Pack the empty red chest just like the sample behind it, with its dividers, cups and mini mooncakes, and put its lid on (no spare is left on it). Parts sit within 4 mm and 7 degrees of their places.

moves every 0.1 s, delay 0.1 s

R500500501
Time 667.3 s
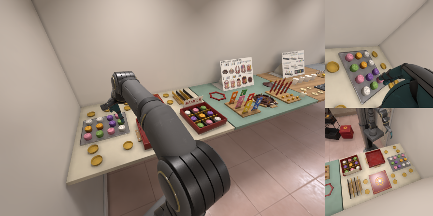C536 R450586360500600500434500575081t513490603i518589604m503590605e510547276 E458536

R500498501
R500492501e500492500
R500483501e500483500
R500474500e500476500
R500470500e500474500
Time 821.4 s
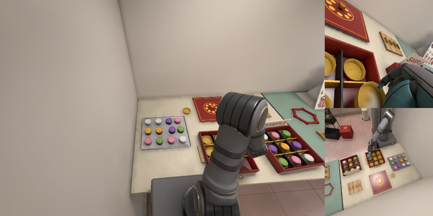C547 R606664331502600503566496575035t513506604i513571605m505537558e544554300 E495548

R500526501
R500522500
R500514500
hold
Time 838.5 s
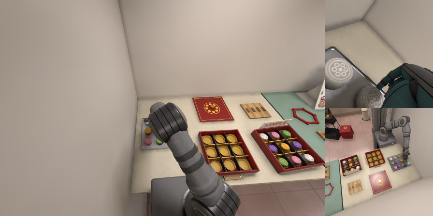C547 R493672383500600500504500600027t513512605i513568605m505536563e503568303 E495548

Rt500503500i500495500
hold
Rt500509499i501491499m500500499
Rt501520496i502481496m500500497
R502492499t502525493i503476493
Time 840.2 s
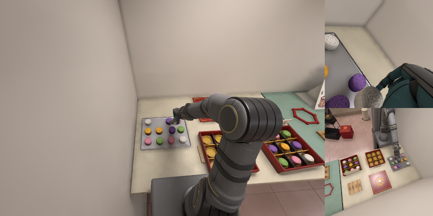C547 R521652369501600501474500597024t513514605i512564605m505537556e542550292 E495548

R534496485500489501500t501509499i501491499m500500498e560510481
R540496482500487501500m500500498e570519473
R549497479500485501500t501510499i501490499m500501498e581532462
R557497476501483500500e585548451
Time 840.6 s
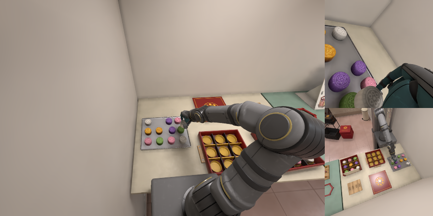C547 R533652363500600500461501592023t513515604i513563605m505537554e562553285 E495548

R561499474501482500500t501508499i501492499e578559444
R561503474501481500500t500506499i500493499e563563445
R560508474500481500500t500505499i500494499m500499501
R552515477500484500500t500504499i500495499m500499502
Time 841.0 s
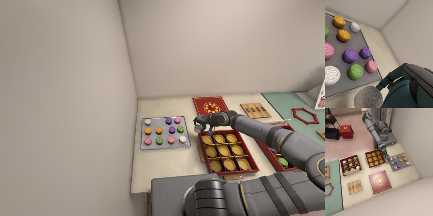C547 R553652355500600501442499582024t513514605i513563605m505538553e588570268 E495548

R540520481499487500500m500499503
R525519488499492500500t500506499
R513512494t500510499i501492499m500500501
Rt500512499i501490499m500501499
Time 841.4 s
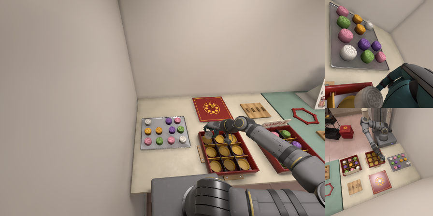C547 R566658348500600501431499573024t513514604i512563605m505537556e597586257 E495548

Ri502489498m500500498
Rm500500498
Rt501508499i501491499m500500498
Rt501507499i500493499
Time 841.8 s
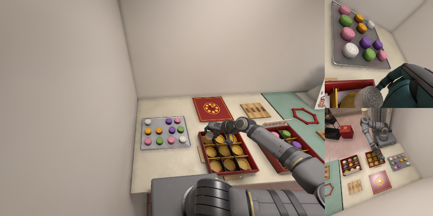C547 R567658348500600501431500573023t513514605i513563605m505537554e597586257 E495548

Rt501506499i500494499m500501500
R499500501t500505499i500495499m500500502
Rt500504499i500496499m500500503
Rt500505499i500495499
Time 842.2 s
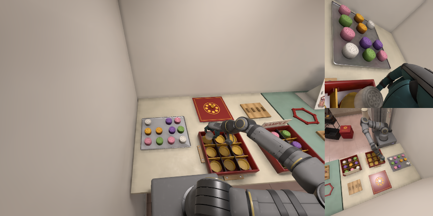C547 R566658348500600501431500573024t513514604i512563605m505537554e597586257 E495548

Rt501508499i501492499
Rt501511499i502489499m500500499
Rt501513498i502488498m500500498
hold
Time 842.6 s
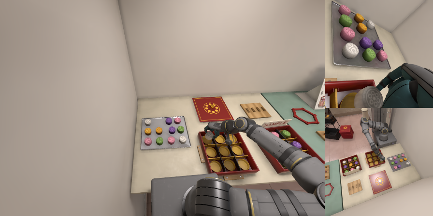C547 R566658348500600501431500573024t513514604i513563605m505537556e597586258 E495548

R499502501t500509499i500491499m500500498
R499510501499499500500t500508499i500492499
R499518501499498500500t500507499i500493499
R500525501t500506499i501494499m500500501
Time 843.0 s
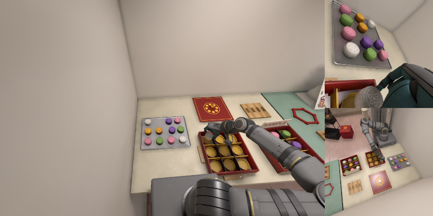C547 R566661348500600500430500572023t513514604i512563605m505537553e597587259 E495548

R500526501t500504499i501495499m500500502
R500524501t500504500i501496500m500500503
R500519501t500505500
Rt500509499i500492499
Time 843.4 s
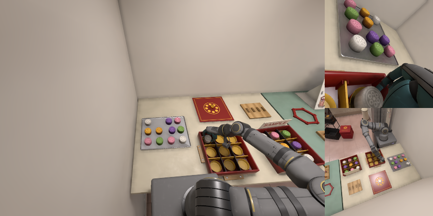C547 R566669348500600500430500571025t513513604i513564606m505537556e598590261 E495548

R499505500i501491498m500500499
Rt501507499i501492498
Rt501506499i501494499
Rt500506499
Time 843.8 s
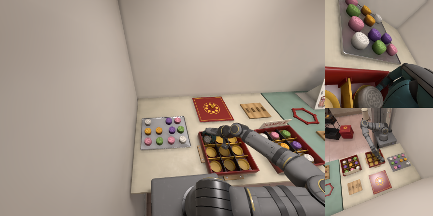C547 R566671348500600500430500571024t513514605i513563605m505537555e599591262 E495548

Rt500508499i500493499
Rt500504500i500496500
R500499501t500499500i501500500
Ri500501500
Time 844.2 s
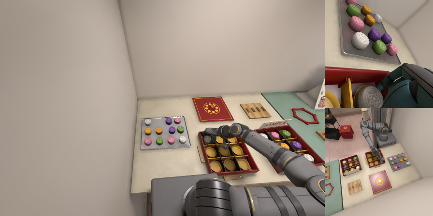C547 R566671348500600500430500571025t513513605i513564605m505537555e599591262 E495548

Rt500498500i500501500
R500490500t500498500i500502500
R500477500t500497500i500503500e498495491
R493465507500504500500t500496500i500504500e494483497
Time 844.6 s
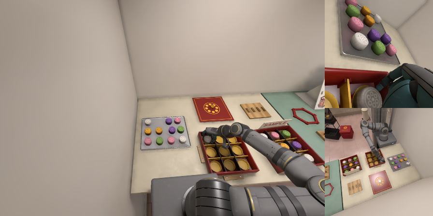C547 R566669348500600500430500571028t513511605i513566605m505537555e598591262 E495548

R481461518500510500500t500498500m500500503
R468467529500516500500m500499505
R458477537500520500500i500501500m500500505
R454487540500522501500m500500504
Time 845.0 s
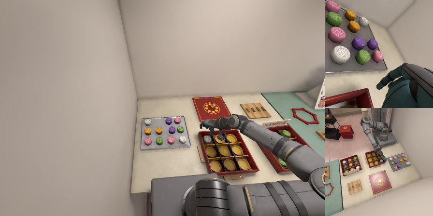C547 R558656356501600499442501581032t513509605i513569605m505537559e593577268 E495548

R452494542500523501500
R454499540500522500500m500500502
R458501538501521500500
R462503535502519500500
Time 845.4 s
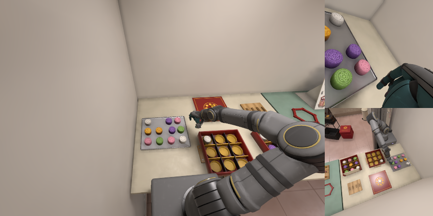C547 R544656368500600498462502592032t513509605i513569605m505537562e579563283 E495548

R466505532502517500500
R469507529502516500500
R472508528501515499500
R476513524501513499500
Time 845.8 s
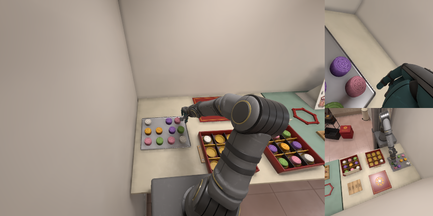C547 R531659379499600499483501599032t513509605i513569605m505537562e548556300 E495548

R481519520501511499500
R488518513501507499500
R495511508
hold
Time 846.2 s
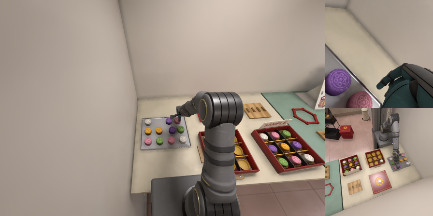C547 R525664384499600500493500600032t513509605i513569605m505537562e535558306 E495548

hold
hold
hold
hold
hold
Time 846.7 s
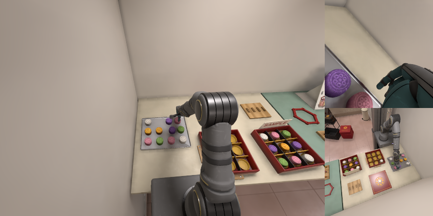C547 R525664385500600500493500600032t513509605i513569605m505537562e533559307 E495548

R501500499
hold
R501500499
hold
R501500500
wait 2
R501509500500501500500t500497500i500503500
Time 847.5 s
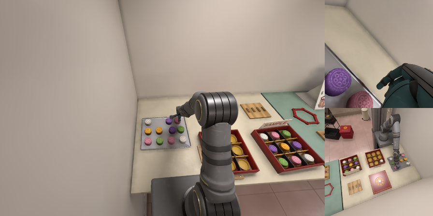C547 R525664385500600500493500600032t513509605i513569605m505537562e533559307 E495548

R501518501
R500521501t500498500
R500518501
hold
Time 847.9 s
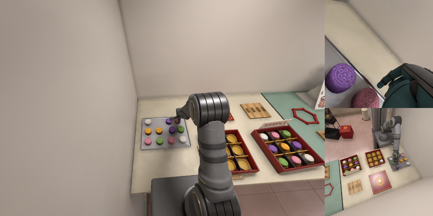C547 R525670385500600500494500600036t513506605i513572605m505537562e530562309 E495548

R501505500
hold
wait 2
Rt500505500i500495500
hold
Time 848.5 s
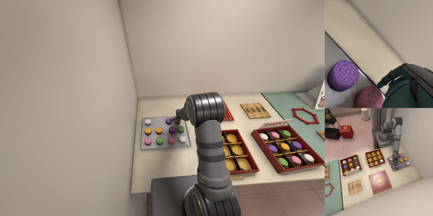C547 R525672385500600500494500600036t513506605i513572605m505537562e528563311 E495548

hold
Rt500504500i500495500
Rt500504500i500495500
hold
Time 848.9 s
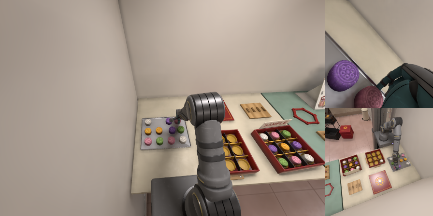C547 R525672385500600500494500600028t513511605i513567605m505537562e528563311 E495548

Rt500504499i501495499
Rt501515497i502484497m500500498
Rt502525494i503475493m500500497
hold
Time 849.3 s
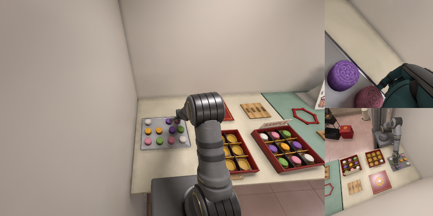C547 R525672385500600500494500600024t513514604i513563605m505537561e528563311 E495548

R501492499500501500500t501522495i502478494m500500497
R503479498t501518497i502482496
R511466494500504500500t501514498i502487498m500500497
R525458486500508500500t500510499i501491499
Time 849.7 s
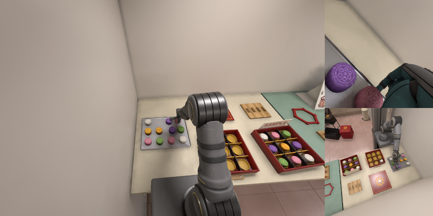C547 R526668384500600500495500600022t513514604i512562605m505537558e529562309 E495548

R538460478500512500500t500507499i501493499m500500497
R547467472499515500500t500505499i500494499
R553476469499517500500t500504499i500496499
R556483467499518500500t500503500i500497500m500500501
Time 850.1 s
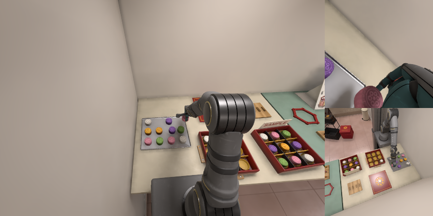C547 R538655377500600500509500600024t513513604i512563605m505537555e535553298 E495548

R557488467500519500500t500504500m500500502
R558492466500519500500t500508499i501492499
R558496466499520500500m500500499
R559499466499520499500
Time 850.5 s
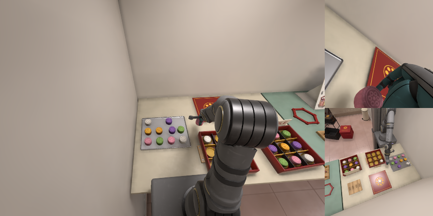C547 R560651364500600501533500594024t513513604i512563606m505537556e538547287 E495548

R558504467499519499500
R557508468499518499500t501507499i501493499
R551513471500516500500
R540519477500513500500e500508519
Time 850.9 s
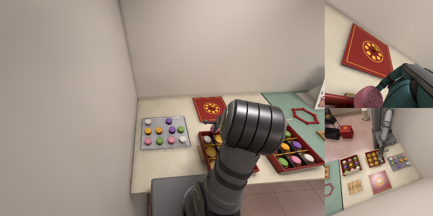C547 R577653354500600500551500586024t513513604i512563606m505537555e539547286 E495548

R526518485500509500500m500500501
hold
R506504498
hold
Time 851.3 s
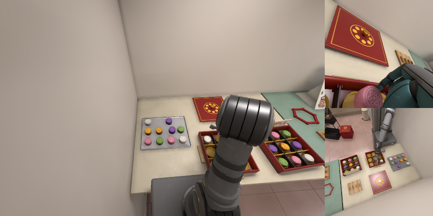C547 R586658349500600500559500580024t513513604i512563606m505537556e539549291 E495548

hold
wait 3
R499500501
hold
hold
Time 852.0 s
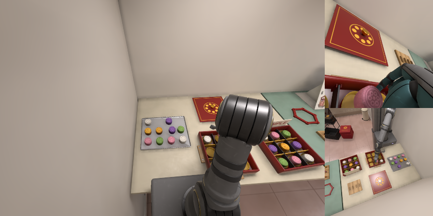C547 R586658349500600500559500580024t513513604i512563606m505537556e539549292 E495548

hold
R501508501
R502516501500499500500
R502523501
R502524500
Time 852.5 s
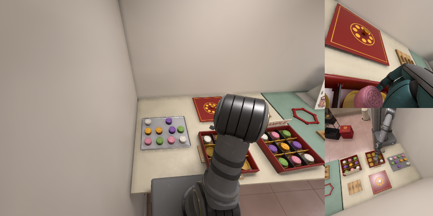C547 R586660349500600500559500581024t513513604i512563606m505537556e539551294 E495548

R501522500
R500518500
R498511499
R497505498
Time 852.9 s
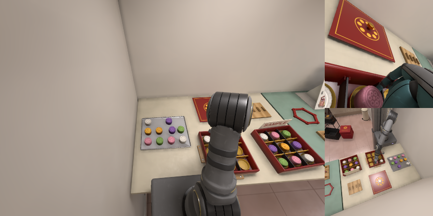C547 R586668349500600500559500581024t513513604i512563606m505537556e538556302 E495548

R496501498
R497500498
hold
hold
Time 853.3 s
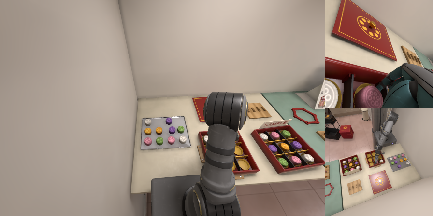C547 R585669349500600500559500581024t513513604i512563606m505537556e537556303 E495548

R502499502
R504500503
R504502502
R502503501
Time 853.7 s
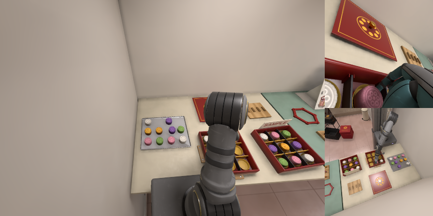C547 R586670349500600500559500581024t513513604i512563606m505537556e537557304 E495548

R501503500
Rt500507500
hold
hold
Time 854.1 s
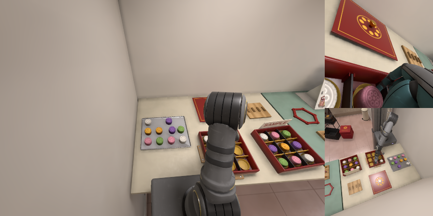C547 R586670349500600500559500581024t513513605i513563606m505537556e537557304 E495548

Rt500505499i501495499
R500499500t500502500i500498500
Rt500499500i500501500
R500496501t500499500i500501500
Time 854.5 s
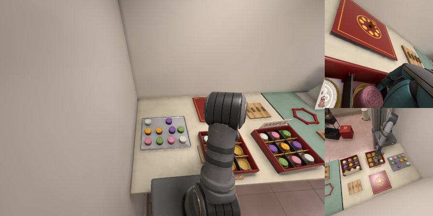C547 R586670349500600500559500581025t513512605i513564606m505537556e537557304 E495548

R500486501t500498500i500502500
R497473501500499500500t500498500i500502500
R483466503500494500500t500496500i500506500m500500501
R465467505500489500500t500498500i500505500m500500504
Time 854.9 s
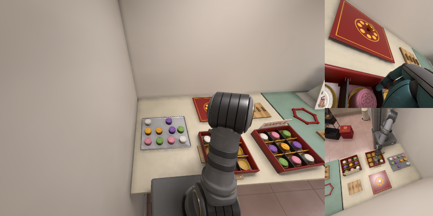C547 R585665349500600500558500581029t513510605i512566606m505537556e538554300 E495548

R449475508500484500500i500503500m500500505
R440483508500482500500
R436490507500480500500m500500503
R435493505500480500500
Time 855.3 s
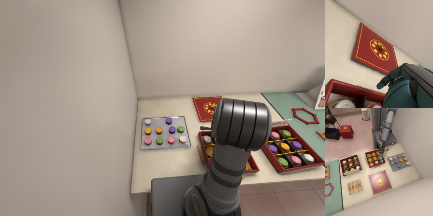C547 R566656352501600500540499592032t513509605i512570606m505537561e534547286 E495548

R434496503500480500500
R434497501499480501500
R434499500499480501500
R434500498500479501500
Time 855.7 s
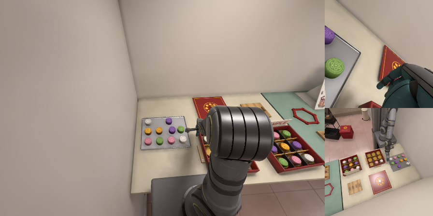C547 R546655353501600500520500598032t513509605i512570606m505537562e531546282 E495548

R434501496500479500500
R434502494500480500500
R435505492500480501500
R436507491500480501500e481503500
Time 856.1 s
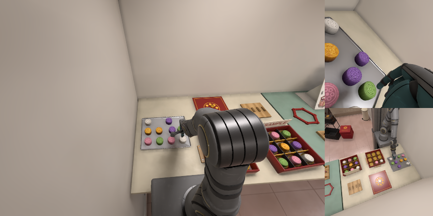C547 R524656352501600500496500600032t513509605i512570606m505537562e527546279 E495548

R437510490500480501500
R440513489500482501500
R451518490500485501500
R464520492500489501500
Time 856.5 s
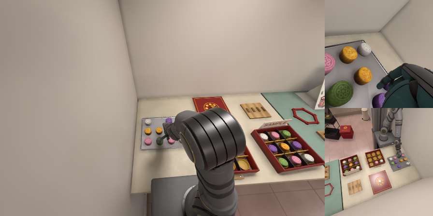C547 R502659349501600500473500596032t513509605i512570606m505537562e519547280 E495548

R480515495
R491508497500497500500
hold
hold
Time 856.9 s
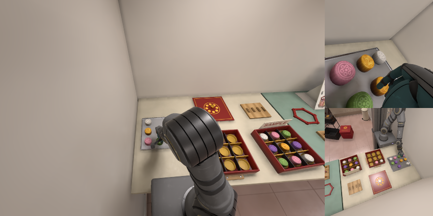C547 R495664347501600501466500594032t513509605i512570606m505537562e512550283 E495548

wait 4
R502499501
hold
hold
R501500500
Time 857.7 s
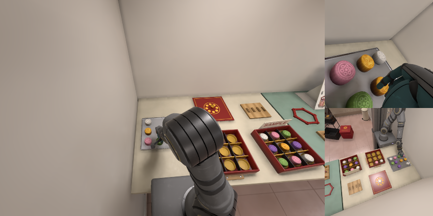C547 R495664347501600501466500594032t513509605i512570606m505537562e513550283 E495548

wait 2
R501509500499500501500t500497500i500503500
R501518500
R501522500
R500519500
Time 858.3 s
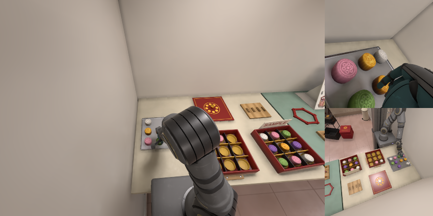C547 R495667347500600500466500594035t513507605i512572606m505537562e511552285 E495548

R501512500
hold
hold
hold
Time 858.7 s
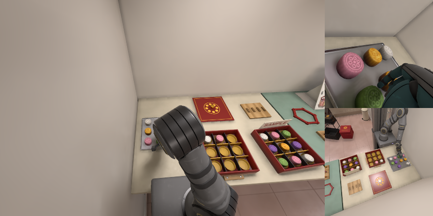C547 R495672347500600500466500594036t513506605i512573606m505537562e507555288 E495548

hold
Rt500504500i500496500
Rt500510500i500490500
Rt500503500i500497500
Rt500513498i501488498m500500498
Rt500501500i500497500m500500501
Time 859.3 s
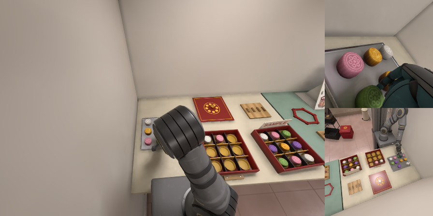C547 R495672347500600500466500594027t513512605i512567606m505537562e507555288 E495548

Ri500498500m500500501
Rt501510498i501488498m500500499
Rt502522495i503478494m500500497
R502492501t502523494i503477494
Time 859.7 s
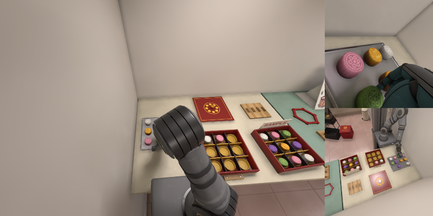C547 R495672347500600500466500594025t513513605i513564605m505537562e507555288 E495548

R505478502500501500500t501521495i502479495m500500497
R517467504500504500500t501516497i501483497m500500497
R534462507500509500500t501513498i501487498
R550466510500513500500t501509499i502490499m500500497
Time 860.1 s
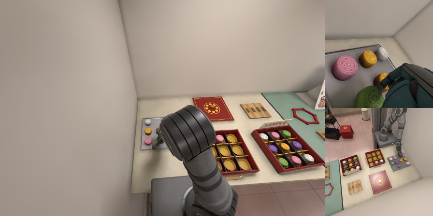C547 R497666347500600500467500595022t513515604i512562605m505537558e512551285 E495548

R559472511500515500500t500507499i501493499
R564479510500516500500t500505499i500495499m500500498
R566483510500516500500t500504500i500496499
R568487509499517500500t500503500i500497499m500500501
